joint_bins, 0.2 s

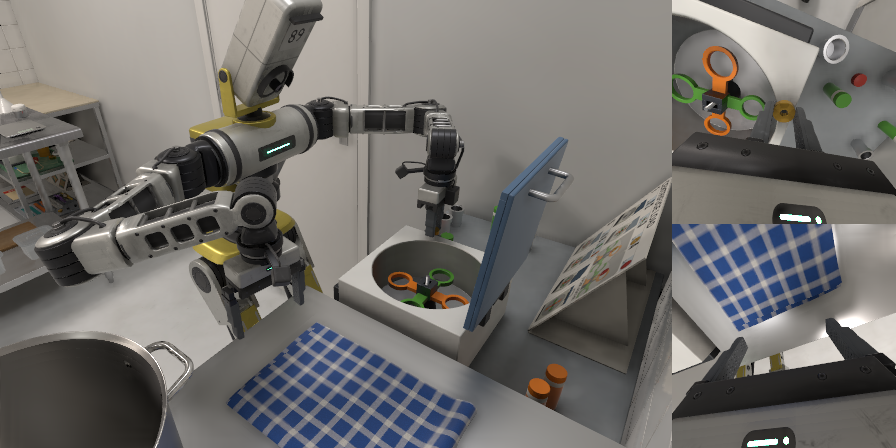R joints 87 68 -73 113 -85 104 -125, 390 -310 217, 0 0 -100, -17 -98 0, 110. L joints 89 39 -82 99 91 -98 -114, 450 155 179, -1 0 -100, -9 100 0, 28. Torso joints 400. Base. Camera 837 -663 714, -55 66 -51, 78 63 -3

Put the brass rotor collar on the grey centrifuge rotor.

128 128 128 128 128 128 128 255 127 91 127 94 122 130 123 42 128 128 128 128
